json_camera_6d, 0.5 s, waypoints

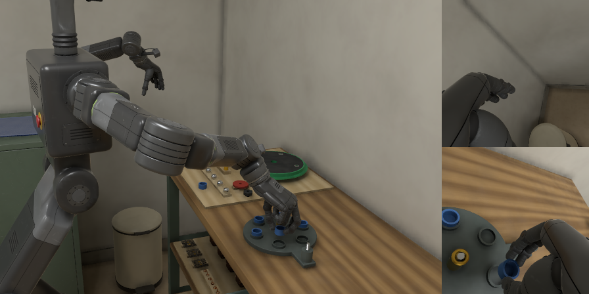R 151 204 1182, -2 93 36, 93 14 -33, 21, tips 15 29 124, 24 66 125, 7 65 124, -10 42 56, -22 42 51. L -275 -232 1879, -3 94 35, -49 29 -82, 96, tips 15 12 123, 21 -106 124, 4 -106 125, -13 -107 122, -28 -104 102. Base. Camera 668, 3 -94 -35
{"right": {"position": [0.151, 0.204, 1.182], "rotation": [0.357, -0.330, 0.874, 0.934, 0.142, -0.328], "gripper": 0.021, "thumb": [0.015, 0.029, 0.124], "index": [0.024, 0.066, 0.125], "middle": [0.007, 0.065, 0.124], "ring": [-0.010, 0.042, 0.056], "little": [-0.022, 0.042, 0.051]}, "left": {"position": [-0.275, -0.232, 1.879], "rotation": [0.872, 0.193, -0.450, -0.489, 0.292, -0.822], "gripper": 0.096, "thumb": [0.015, 0.012, 0.123], "index": [0.021, -0.106, 0.124], "middle": [0.004, -0.106, 0.125], "ring": [-0.013, -0.107, 0.122], "little": [-0.028, -0.104, 0.102]}, "base": [0.000, 0.000, 0.000]}

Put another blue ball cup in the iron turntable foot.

{"right": {"position": [0.148, 0.235, 1.192], "rotation": [0.357, -0.351, 0.866, 0.934, 0.130, -0.332], "gripper": 0.006, "thumb": [0.015, 0.032, 0.123], "index": [0.024, 0.063, 0.124], "middle": [0.006, 0.063, 0.124], "ring": [-0.011, 0.042, 0.056], "little": [-0.021, 0.041, 0.051]}, "left": {"position": [-0.275, -0.232, 1.879], "rotation": [0.872, 0.193, -0.450, -0.489, 0.291, -0.822], "gripper": 0.096, "thumb": [0.015, 0.012, 0.123], "index": [0.021, -0.106, 0.124], "middle": [0.004, -0.106, 0.125], "ring": [-0.013, -0.107, 0.122], "little": [-0.028, -0.104, 0.102]}, "base": [0.000, 0.000, 0.000]}
